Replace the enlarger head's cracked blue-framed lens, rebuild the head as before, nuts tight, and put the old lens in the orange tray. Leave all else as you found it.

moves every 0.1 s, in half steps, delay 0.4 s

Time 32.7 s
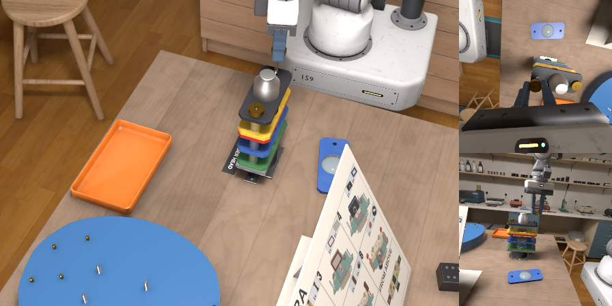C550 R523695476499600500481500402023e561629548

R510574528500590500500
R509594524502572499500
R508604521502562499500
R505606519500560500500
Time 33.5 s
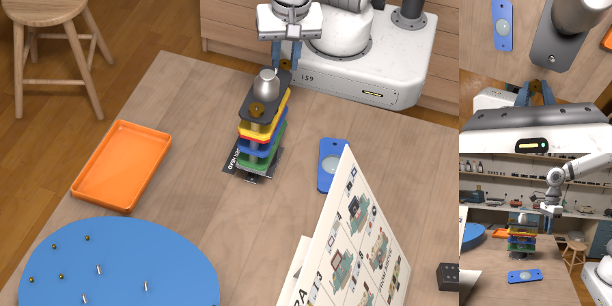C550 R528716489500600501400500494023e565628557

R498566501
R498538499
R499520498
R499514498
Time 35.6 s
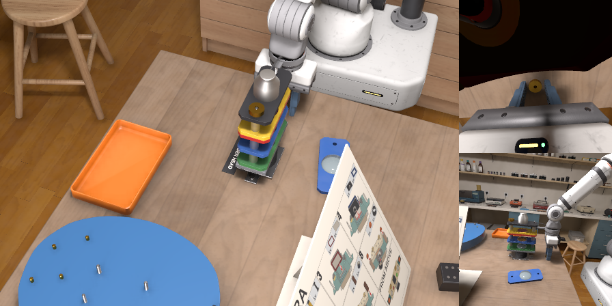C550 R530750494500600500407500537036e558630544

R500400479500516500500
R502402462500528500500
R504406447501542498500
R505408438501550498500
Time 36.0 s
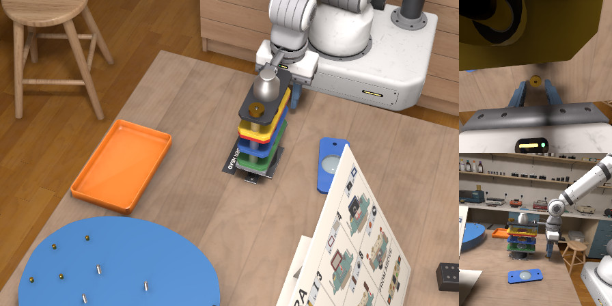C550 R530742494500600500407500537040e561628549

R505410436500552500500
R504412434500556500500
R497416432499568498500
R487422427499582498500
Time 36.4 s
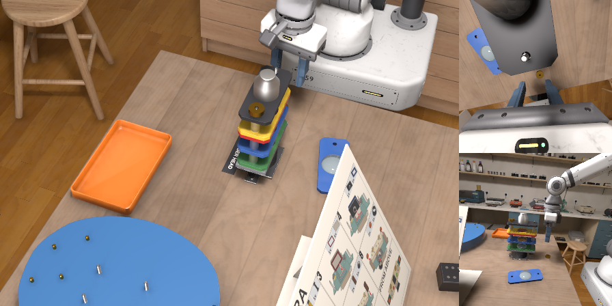C550 R531723489499600500414499551040e564628555

R476438430502598499500
R465458435502608499500
R456478442500612500500
R452490447498612501500
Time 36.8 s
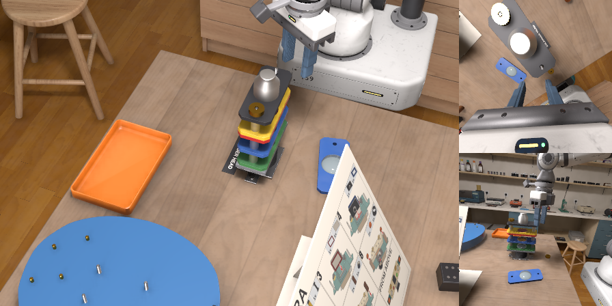C550 R532704476499600500442499581040e563628549

R451496452500612500500
R449502454500612500500
R454512457500612500500
R463520467500608500500
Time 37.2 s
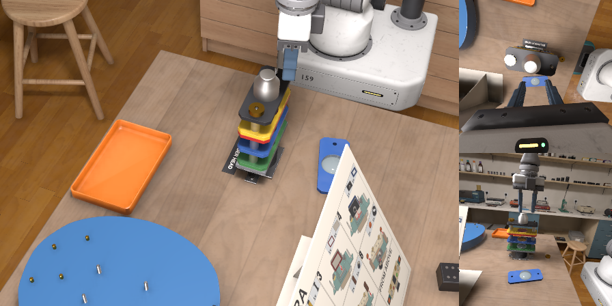C550 R525692461500600501522499598040e557631537

R477526477500588500500
R490528488498562501500
R496518495498534501500
R497506497500512500500
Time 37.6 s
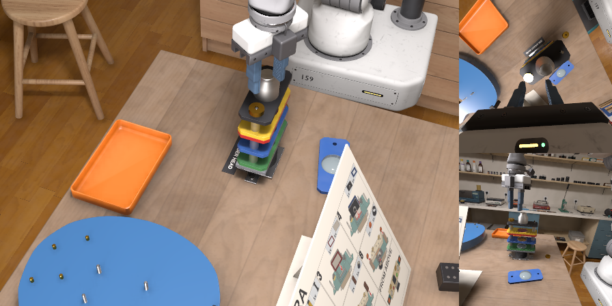C550 R516692452500600501587500549040e551636526

hold
R498500494
hold
hold
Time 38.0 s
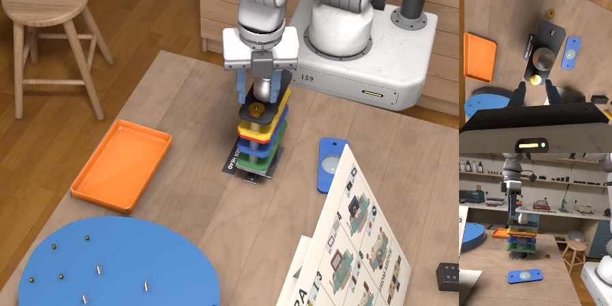C550 R513697450500600500600500502040e550637524

R496510495500498500495
R497520497
R499526496
R499526496
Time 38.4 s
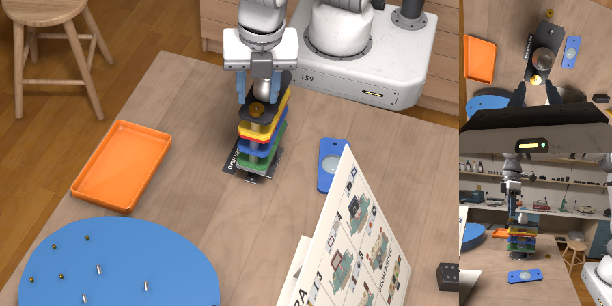C550 R513698450500600500600500501040e550637523

R498522494
R496518495500500500465
hold
hold
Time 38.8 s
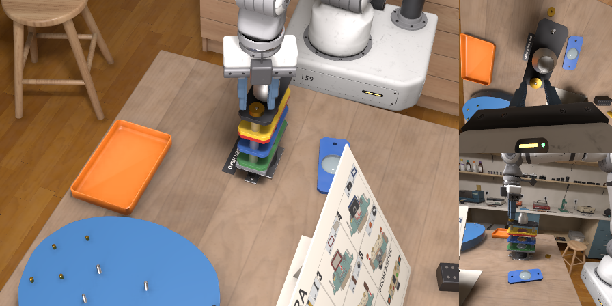C550 R513702450500600500600500502035e550637523

R497500497
R497500497500492500500
R497500497500456500500
R497500497500416500500
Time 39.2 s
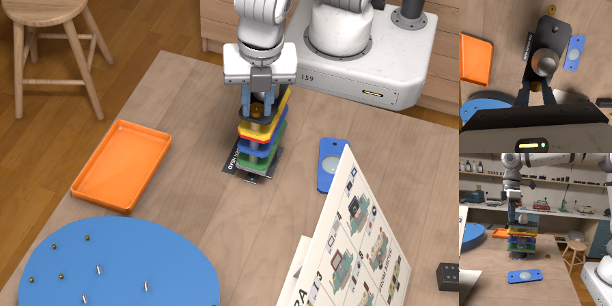C550 R513705450500600500600500502024e550637523

R497500497500396500500
R497500497501392502500
R497500497501392502500
R496500495500392500500
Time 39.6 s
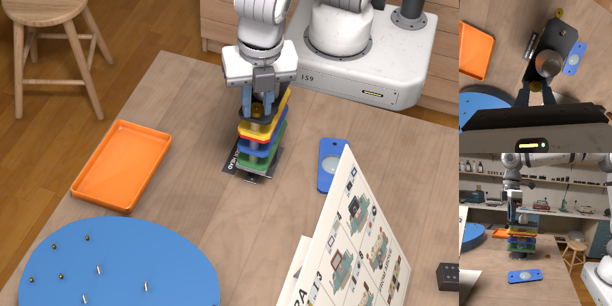C550 R513705450500600500597500524023e550637523

R496500495500392500500
R496500495500392500500
R496500495498392501500
R496500495498392501500
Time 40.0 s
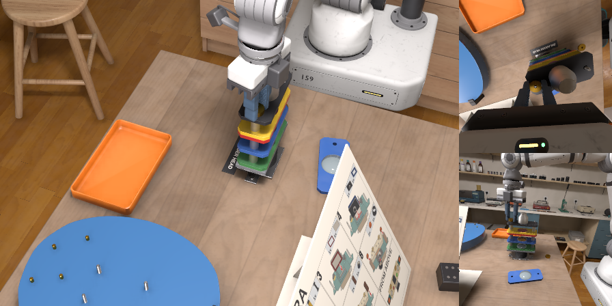C550 R513705450500600500559500581023e550637523

R496500495498392501500
R496500495498392501500
R496500495498394501500
R496500495500394500500
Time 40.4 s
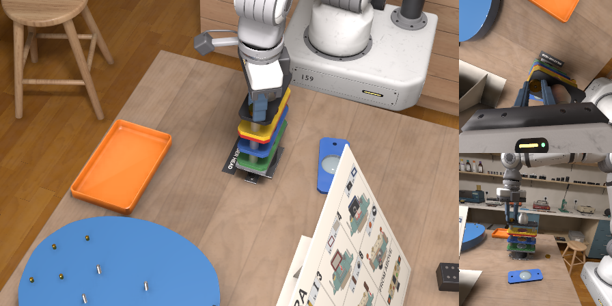C550 R513705450500600500473500596023e549637523

R496500495500392500500
R496500495498392501500
R496500495498392501500
R496500495500392500500
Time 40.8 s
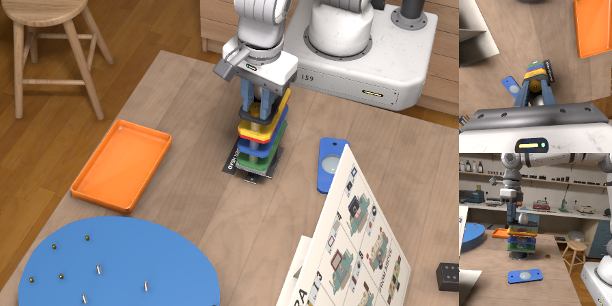C550 R513705450500600500417500556023e550637523

R498500494500392500500
R498500494500392500500
R498500494498392501500
R498500494498394501500
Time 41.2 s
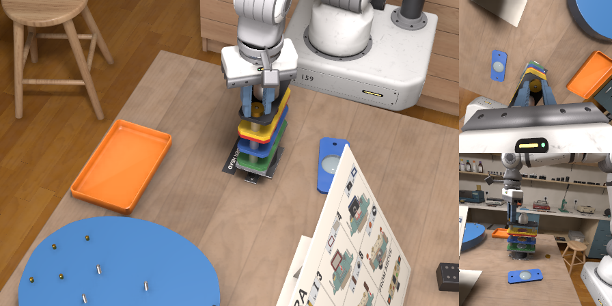C550 R513705450500600500405500470023e549637523

R498500494498394501500
R498500494498392501500
R498500494498392501500
R498500494498392501500
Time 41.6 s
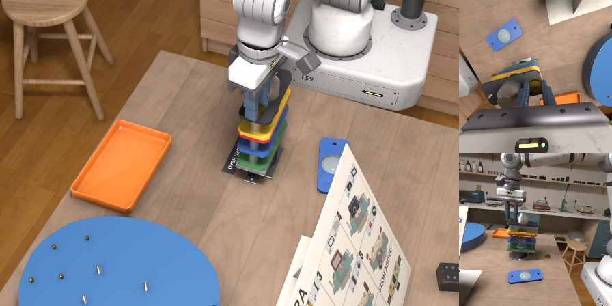C550 R513705450500600501447501415023e549637523

R498500494498392501500
R498500494498400501510
R499500496498436501500
hold
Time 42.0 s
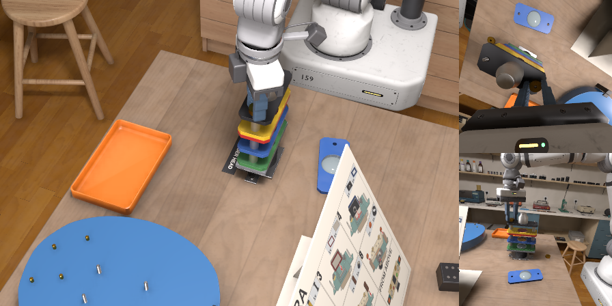C550 R513705450500600501533501406023e549638523

hold
R496500495
hold
hold
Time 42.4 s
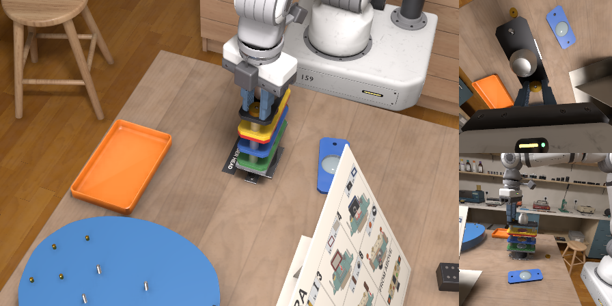C550 R513705450500600500579500439024e550637523

hold
R496498495502548499500
R496498495502594499500
R498500494500612500500
R499500496500614500500
R497500497500616500500
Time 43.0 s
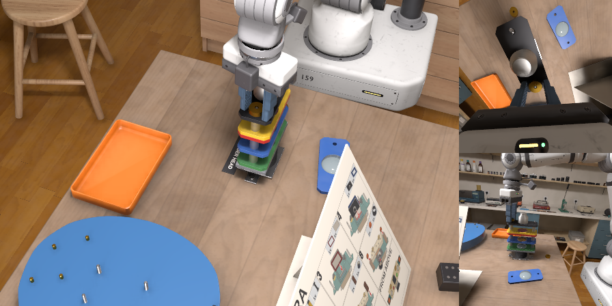C550 R513705450500600500580500439033e550637523

R496500495500616500500
R497500497499614498500
R499500496499614498500
R496500495502616499500
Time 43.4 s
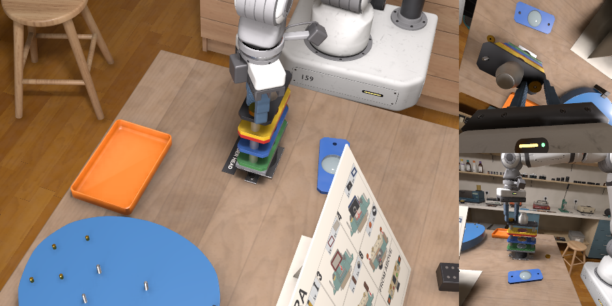C550 R513705450500600500516500401033e550637523

R498500494502616499500
R498500494499614498500
R497498497499614498500
R497498497502616499500
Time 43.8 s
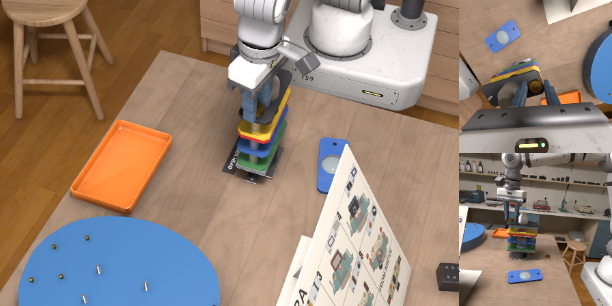C550 R513705450500600500435500424033e550637523

R496500495502616499500
R498500494500614500500
R497500497500614500500
R499500496499614498500
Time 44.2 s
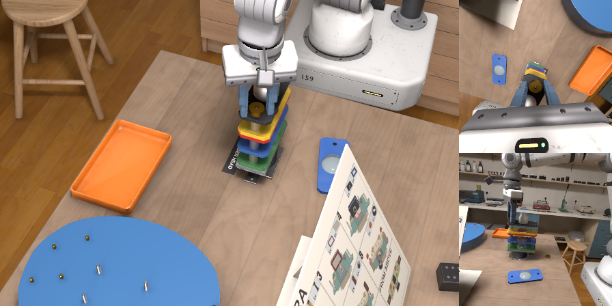C550 R513705450500600500400500499033e550637523

R498500494499616498500
R496500495502616499500
R496500495502614499500
R496500495500614500500
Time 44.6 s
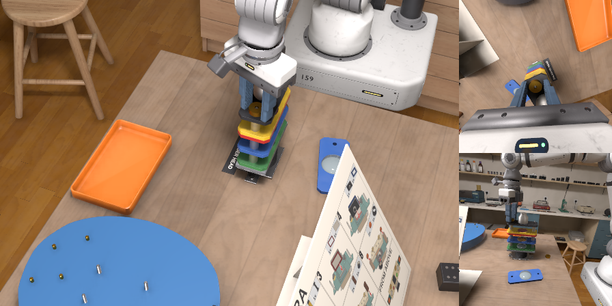C550 R513705450499600500426499567033e550637523

R499498496500608500467
R499498496500568500500
hold
hold
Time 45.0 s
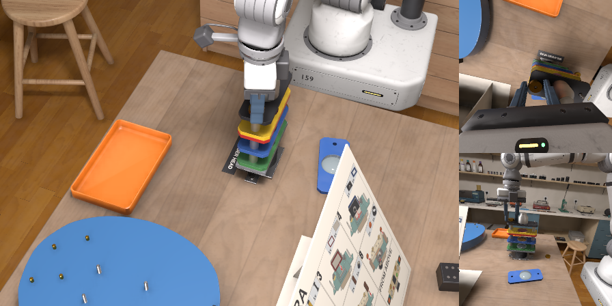C550 R513705450500600501513499599033e549637523

R496500495500500500500
hold
R496500495500492500500
R496500495500452500500
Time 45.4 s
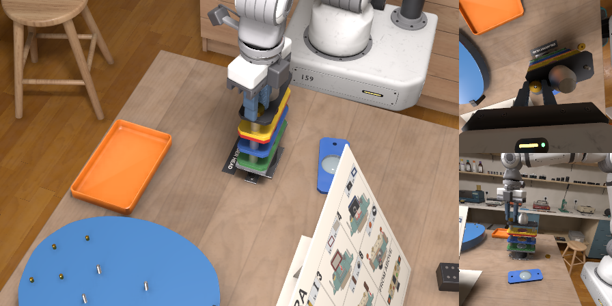C550 R513705450499600500560500580024e550637523

R496500495500410500500
R496500495500390500500
R496500495500386500500
R496500495500384500500
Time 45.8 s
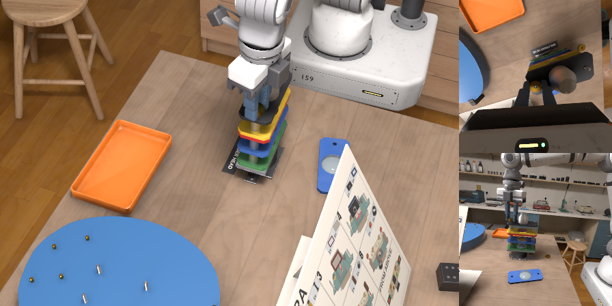C550 R513705450500600500559500581023e550637523

R496500495500384500500
R496500495500386500500
R496500495500386500500
R496500495500384500500
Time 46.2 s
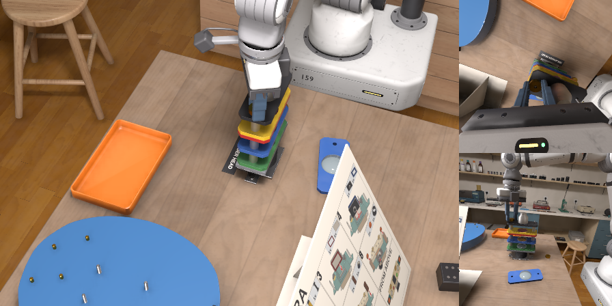C550 R513705450500600500488499599023e550637523

R496500495498384501500
R496500495498386501500
R496500495500386500500
R496500495500384500500
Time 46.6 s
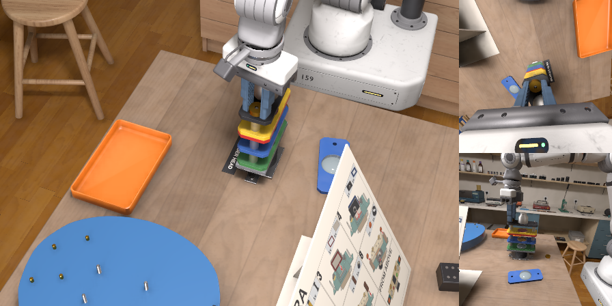C550 R513705450500600501417499556023e550637523

R498500494500384500500
R498500494500386500500
R498500494498386501500
R498500494498384501500
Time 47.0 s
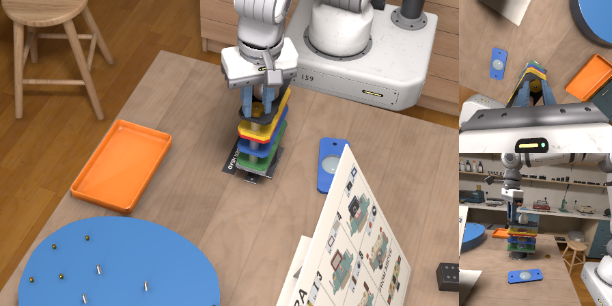C550 R513705450500600500407500464023e549637523

R498500494498384501500
R498500494498384501500
R498500494498386501500
R498500494498386501500
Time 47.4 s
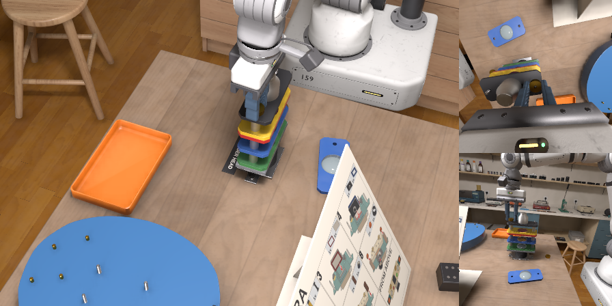C550 R513705450500600500466501406023e549637523

R498500494498392501510
R498500494500432500500
R498500494500476500500
hold
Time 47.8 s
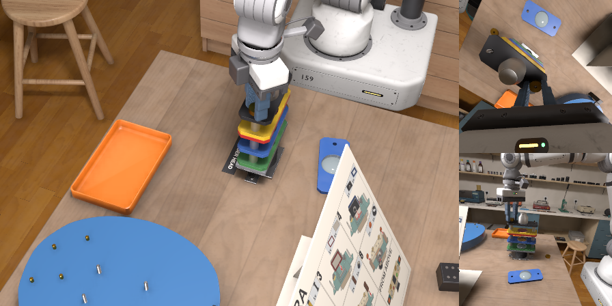C550 R513705450500600501549501413023e549637523

hold
hold
R497500497
hold
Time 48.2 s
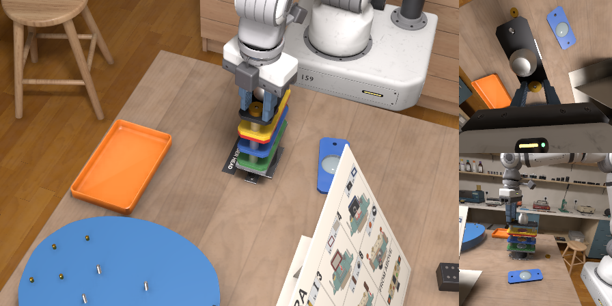C550 R513705450500600501580501440033e549638523

hold
R496500495500546500500
R496500495500594500500
R497498497500612500500
R499498496500612500500
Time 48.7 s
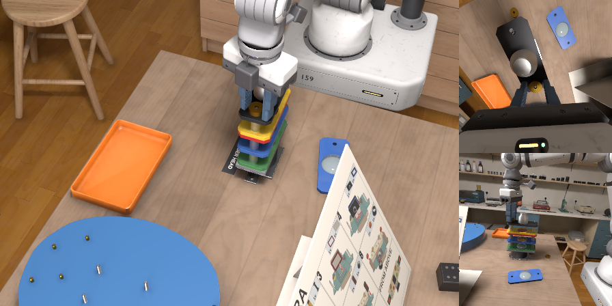C550 R513705450500600500580500439033e550637523

R498500494499614498500
R498500494499614498500
R496500495502614499500
R497500497502612499500
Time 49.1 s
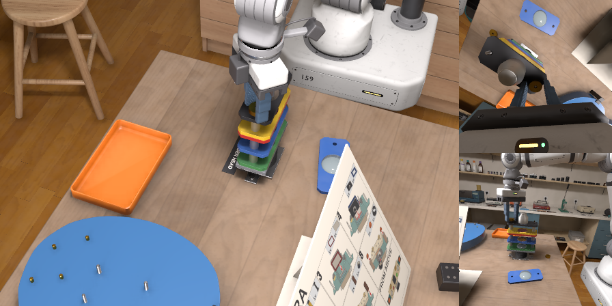C550 R513705450499600500526500404033e550637523

R496500495500612500500
R497498497500614500500
R499498496501614498500
R498500494501614498500
